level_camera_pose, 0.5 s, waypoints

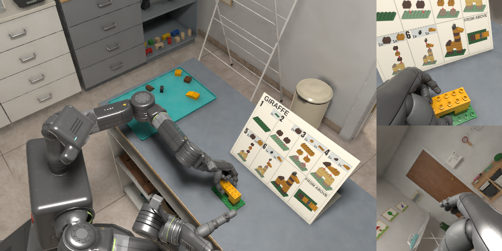R 120 750 334, 97 -6 25, 24 -10 -96, 96, tips 15 -12 123, 21 106 124, 4 106 125, -13 107 122, -28 104 102. L 152 1112 684, 29 86 -41, -80 -1 -59, 29, tips 16 -16 124, 15 -77 125, 6 -44 74, -10 -41 65, -22 -40 58. Base. Camera 1174, 0 75 66, 100 0 0
R530688333597494525524490404096t500500500i500500500m500500500r500500500l500500500 L538778421529586459420499441029t500500500i500500500m500500500r500500500l500500500 B500500500

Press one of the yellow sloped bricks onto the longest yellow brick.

L537771424530586458420499440029i500501500r500500501l501501501
